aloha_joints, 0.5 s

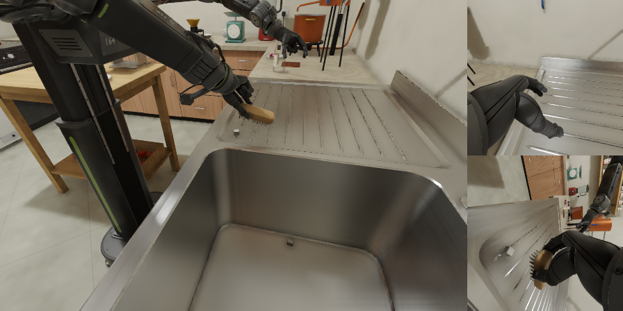R joints 105 43 -132 118 34 -11 7, 488 -68 962, 59 11 -80, -17 99 1, 28, tips 13 17 104, 19 57 105, 4 58 105, -9 36 47, -18 35 43. L joints 105 73 -122 103 56 -25 98, 589 331 1023, 32 -56 -77, -87 -50 0, 71, tips 13 2 104, 20 -81 105, 6 -80 106, -8 -34 55, -18 -33 50. Torso joints 767. Camera 592 -592 1203, -21 78 -58, 97 25 -2
[1.837, 1.269, -2.129, 1.795, 0.972, -0.443, 1.705, 0.87, 0.013, 0.002, 0.104, 0.020, -0.081, 0.105, 0.006, -0.080, 0.106, -0.008, -0.034, 0.055, -0.018, -0.033, 0.050, 1.837, 0.754, -2.305, 2.059, 0.585, -0.185, 0.122, 0.35, 0.013, 0.017, 0.104, 0.019, 0.057, 0.105, 0.004, 0.058, 0.105, -0.009, 0.036, 0.047, -0.018, 0.035, 0.043, 0.767]

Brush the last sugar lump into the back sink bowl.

[1.836, 1.269, -2.129, 1.794, 0.970, -0.444, 1.707, 0.88, 0.013, 0.002, 0.104, 0.020, -0.081, 0.105, 0.006, -0.081, 0.106, -0.008, -0.034, 0.055, -0.018, -0.033, 0.050, 1.654, 0.710, -2.113, 2.244, 0.494, -0.473, 0.226, 0.16, 0.016, 0.061, 0.082, 0.017, 0.034, 0.095, 0.004, 0.038, 0.096, -0.009, 0.036, 0.047, -0.018, 0.035, 0.043, 0.767]
